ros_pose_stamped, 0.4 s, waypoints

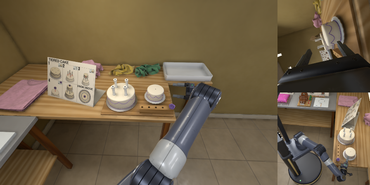R 347 -513 129, 85 49 -18, -14 -11 -98, 90. Base. Camera 4 97 693, 57 -48 -66, -64 -77 0
pose: {position: {x: 0.3473, y: -0.5132, z: 0.1294}, orientation: {x: -0.670, y: 0.376, z: -0.327, w: 0.550}}
gripper: {position: 0.0896}
base: {forward: 0.0000, left: 0.0000, turn_left: 0.000}

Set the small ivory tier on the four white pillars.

pose: {position: {x: 0.3507, y: -0.5155, z: 0.0876}, orientation: {x: -0.657, y: 0.384, z: -0.325, w: 0.561}}
base: {forward: -0.0001, left: 0.0001, turn_left: 0.000}
